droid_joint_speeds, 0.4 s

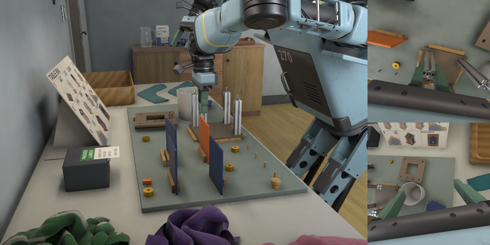R joints 140 79 -98 135 -97 72 -139, 446 -304 291, 54 17 -83, 30 -96 0, 110. L joints 130 21 -114 107 98 -68 82, 445 65 129, 0 0 -100, 1 -100 0, 21. Torso joints 423. Base. Camera 705 1114 449, -17 -93 -32, -98 19 -2

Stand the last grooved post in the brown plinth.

[0.00, 0.00, 0.00, 0.00, 0.00, 0.00, 0.00, 0.00, 0.00, 0.00, 0.00, 0.00, 0.00, 0.00, 0.00, 0.64, 0.000, 0.000, 0.000, 0.000]
